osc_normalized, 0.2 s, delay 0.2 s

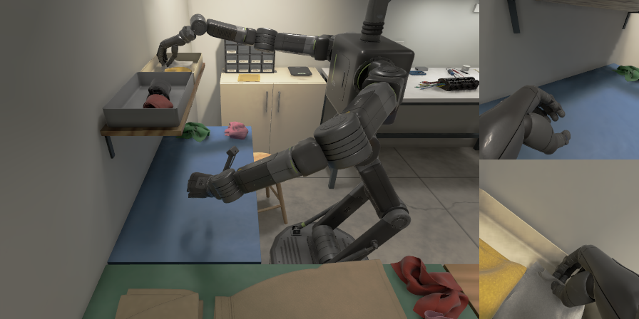R 748 -309 1171, 28 1 -96, 96 2 28, 1, tips 16 42 122, 21 59 125, 4 58 125, -13 54 122, -27 56 109. L 534 263 931, -9 -64 -76, -96 25 -10, 23, tips 15 -27 124, 21 -65 126, 4 -66 125, -13 -67 121, -28 -68 109. Base. Camera 430 1033 1538, -1 -84 -55, -100 1 0

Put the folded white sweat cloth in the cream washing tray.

[0.013, 0.001, 0.003, 0.000, 0.000, 0.000, 0.66, -0.003, -0.044, 0.009, 0.000, 0.028, 0.002, 0.002, 0.018, 0.001, 0.000, 0.029, 0.000, -0.003, 0.033, 0.000, 0.000, 0.000, 0.000, 0.000, 0.000, 0.000, 0.50, 0.000, 0.000, 0.000, 0.000, 0.000, 0.000, 0.000, 0.000, 0.000, 0.000, 0.000, 0.000, 0.000, 0.000, 0.000, 0.000, 0.000, 0.000]
